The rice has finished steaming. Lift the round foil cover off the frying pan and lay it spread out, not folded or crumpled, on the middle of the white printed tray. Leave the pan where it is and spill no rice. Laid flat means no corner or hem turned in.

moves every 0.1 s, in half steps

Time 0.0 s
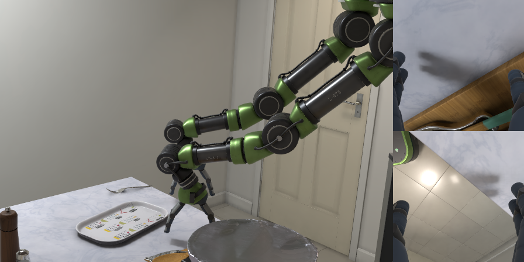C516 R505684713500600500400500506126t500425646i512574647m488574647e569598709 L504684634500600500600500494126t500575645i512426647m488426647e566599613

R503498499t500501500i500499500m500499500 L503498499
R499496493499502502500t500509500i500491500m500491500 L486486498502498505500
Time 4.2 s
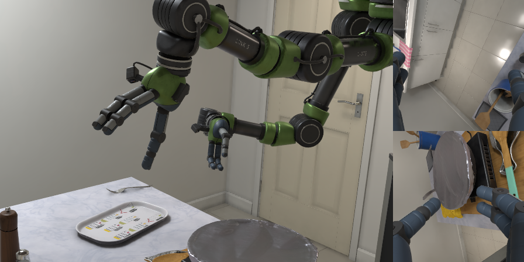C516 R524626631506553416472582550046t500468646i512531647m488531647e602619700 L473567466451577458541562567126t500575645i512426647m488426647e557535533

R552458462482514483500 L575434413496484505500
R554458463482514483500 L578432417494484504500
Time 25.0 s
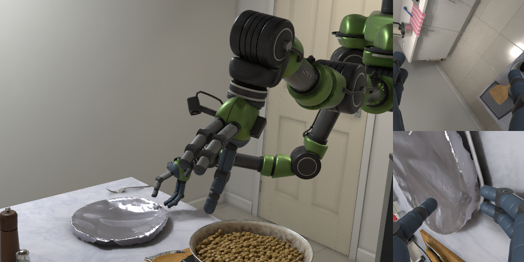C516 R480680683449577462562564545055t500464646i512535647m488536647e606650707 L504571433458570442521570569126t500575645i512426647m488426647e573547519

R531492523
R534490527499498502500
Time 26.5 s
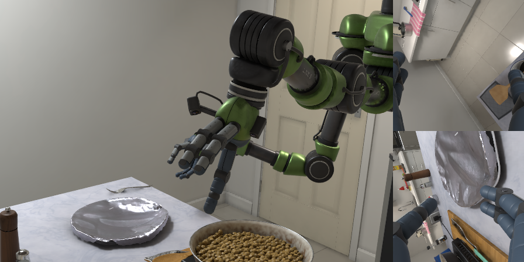C516 R491655691434558451547582534055t500463646i512535647m488536647e619653708 L504571433458570442521570569126t500575645i512426647m488426647e573547519

hold
hold
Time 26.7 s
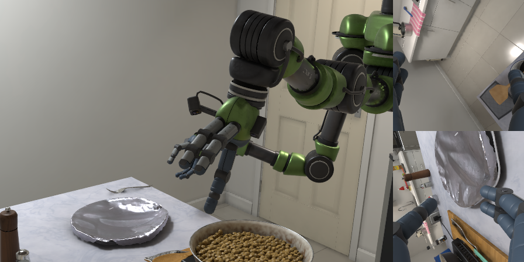C516 R490655691434558451547582534055t500463646i512535647m488536647e619653708 L504571433458570442521570569126t500575645i512426647m488426647e573547519

hold
hold
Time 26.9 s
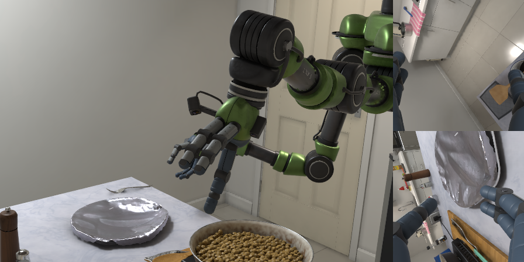C516 R490655691434558451547582534055t500463646i512535647m488536647e619653708 L504571433458570442521570569126t500575645i512426647m488426647e573547519

hold
hold
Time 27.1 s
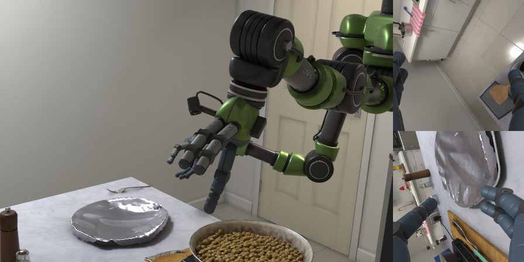C516 R490655691434558451547582534055t500463646i512535647m488536647e619653708 L504571433458570442521570569126t500575645i512426647m488426647e573547519

hold
hold
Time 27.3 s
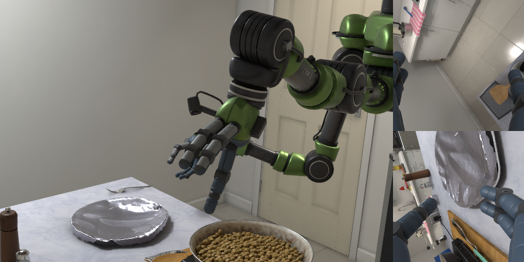C516 R490655691434558451547582534055t500463646i512535647m488536647e619653708 L504571433458570442521570569126t500575645i512426647m488426647e573547519

done
